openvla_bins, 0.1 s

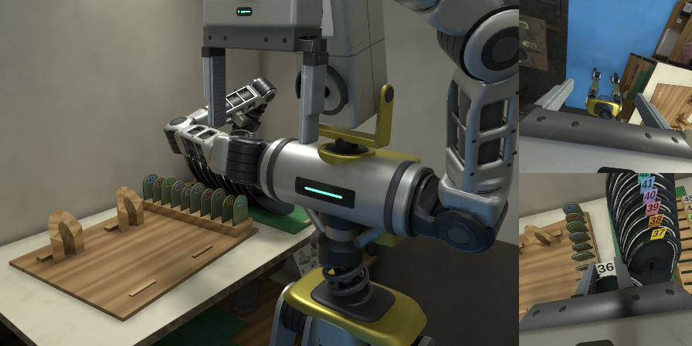R -84 -102 1449, -46 67 59, 60 -25 76, 31. L 0 -53 467, -1 95 32, -78 -21 59, 110. Base. Camera 628, 1 -95 -31

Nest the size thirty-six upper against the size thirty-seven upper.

139 125 143 133 127 134 0 128 128 128 128 128 128 255 128 128 128
